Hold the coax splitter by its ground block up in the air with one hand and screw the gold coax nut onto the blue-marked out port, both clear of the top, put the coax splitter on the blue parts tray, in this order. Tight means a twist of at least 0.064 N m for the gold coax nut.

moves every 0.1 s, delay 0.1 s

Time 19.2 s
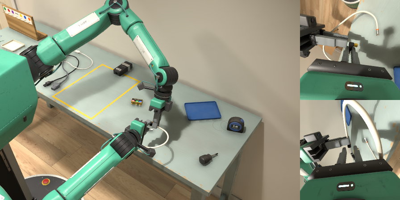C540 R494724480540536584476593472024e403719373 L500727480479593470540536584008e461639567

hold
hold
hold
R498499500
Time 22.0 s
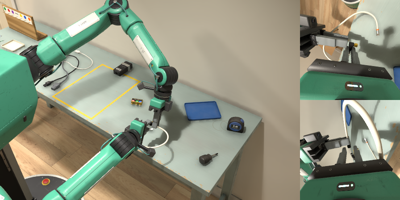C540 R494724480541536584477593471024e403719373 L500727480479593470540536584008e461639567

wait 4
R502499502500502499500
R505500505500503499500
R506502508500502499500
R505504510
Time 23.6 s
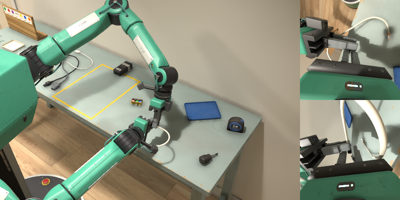C540 R498727486543536583477593472015e405719378 L500727480479593470540536584008e461639567

hold
hold
hold
hold
L498499500500500500514
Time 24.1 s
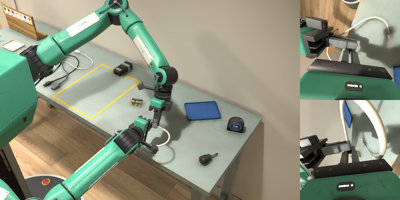C540 R498727486543536583477593472011e405719378 L500727480479593470540536584008e461639567

hold
hold
hold
hold
L499498499
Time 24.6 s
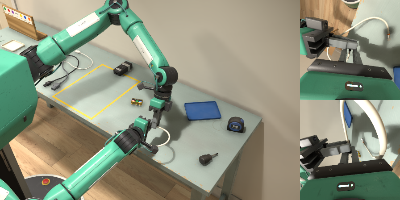C540 R498727486543536583477593472011e405719378 L500727480479593470540536584022e461639567

L500494501
L501487503
L502481510500502499500
L500479519499505498500
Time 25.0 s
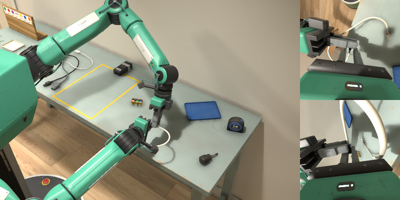C540 R498727486543536583477593472011e405719378 L500725481479593470540536584022e461639568

L496485529497509496500
L491498537496514494500
L489507540496516492500
L488509541496517492500
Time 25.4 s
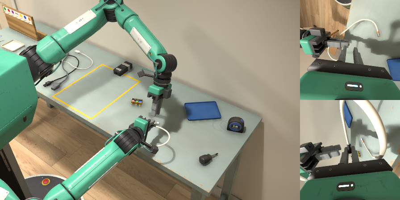C540 R498727486543536583477593472011e405719378 L499720492481593469553536577022e454642579

L488508541496517492500
L487509541496517492500
L487509540497516493500
L487509540497516493500
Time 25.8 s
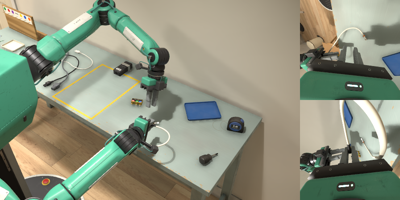C540 R498727486543536583477593472011e405719378 L495724510484593467574533558022e442655596

L487509540496517492500
L487509540496517492500
L487509540496517493500e467554514
L487509541496517493500e466547510
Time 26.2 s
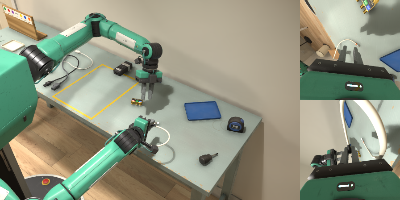C540 R498727486543536583477593472011e405719378 L490728527487593465589526536022e427680607

L487509541497517492500e466541507
L487508541497516492500e469537503
L487508540496517493500e471530502
L487509540496517493500e472525501
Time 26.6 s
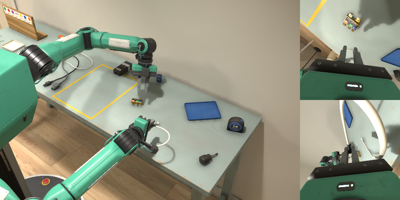C540 R498727486543536583477593472011e405719378 L485732544489592462598517511022e412700610

L488509540497517492500
L488508540497516492500e476514501
L489506535497514493500e479501504
L491505528498511495500e485495505
